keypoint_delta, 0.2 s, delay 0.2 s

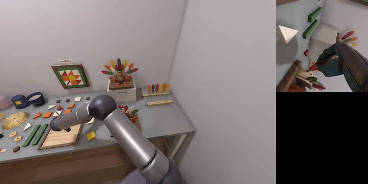R -274 579 469, 88 41 23, -25 -2 97, 0, tips 14 39 124, 23 53 125, 6 53 125, -10 43 56, -22 42 50. Base. Head -20 40. Camera 681, 0 64 77, 100 0 0

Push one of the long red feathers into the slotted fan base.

R507502503t500513495i499493497m500494497r500499500l501500500 E501500
